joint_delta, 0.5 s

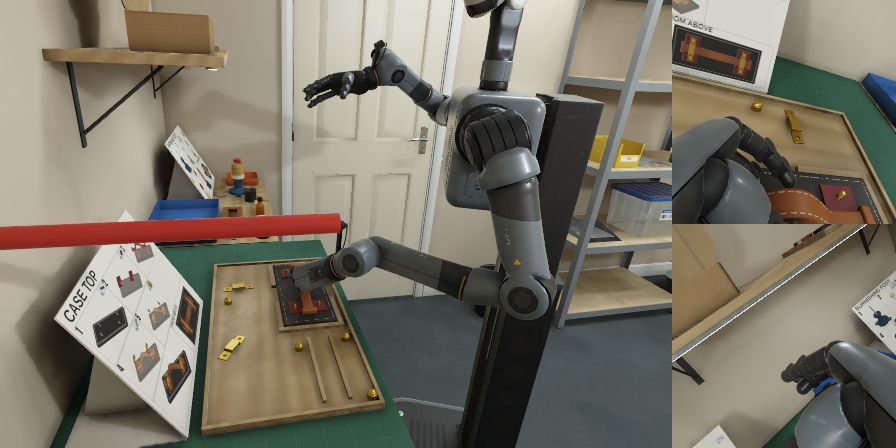R joints 9 81 21 136 -103 52 -75, 461 -118 1329, 35 85 -40, 91 -40 -5, 96, tips 17 -13 122, 29 106 123, 6 107 125, -18 107 121. L joints -25 16 -27 121 2 -38 80, 457 102 892, 30 -76 -58, -84 -50 22, 17, tips 16 -23 124, 26 -69 125, 6 -44 66, -13 -42 59. Torso joints 753. Base. Camera 218 1036 1440, 15 -91 -38, -98 -19 5

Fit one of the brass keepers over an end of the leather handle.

L501503501522501478502501t500500500i500499500m500500508r500501507 B500500500
